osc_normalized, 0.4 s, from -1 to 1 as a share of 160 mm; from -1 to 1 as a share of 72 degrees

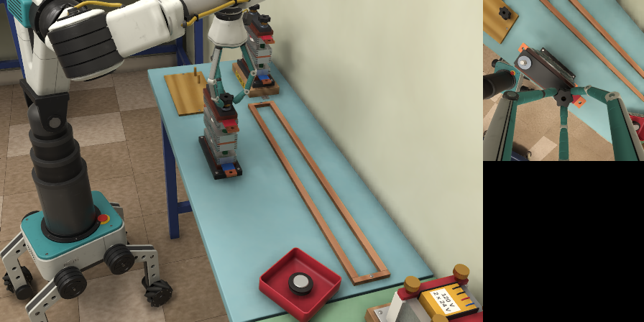R 300 -464 214, 0 0 -100, -15 -99 0, 31, tips 0 -21 199, 19 11 199, -18 12 199. Camera -305 -1292 828, 49 62 -61, 80 -60 4

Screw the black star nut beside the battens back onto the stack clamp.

[-0.002, 0.000, -0.001, 0.001, 0.003, -0.712, 0.82, 0.000, 0.000, 0.000, 0.000, 0.000, 0.000, 0.000, 0.000, 0.000]
